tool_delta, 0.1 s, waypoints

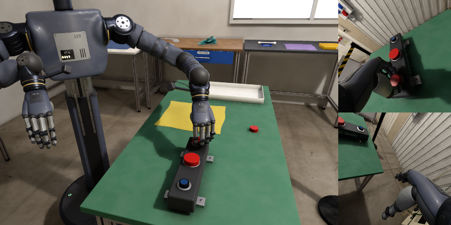R -375 376 613, 0 100 0, 42 0 -91, 96, tips 15 -12 123, 21 106 124, 4 106 125, -13 107 122, -28 104 102. L 85 461 686, 0 100 0, -2 0 100, 30, tips 15 -23 124, 21 -68 125, 4 -68 125, -12 -62 122, -27 -64 109. Base. Camera 542, -1 46 89, 100 3 0

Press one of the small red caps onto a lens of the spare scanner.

R500500500 L500500501500500500505t500503500i500497500m500496500r500496500l500496500 B500500500
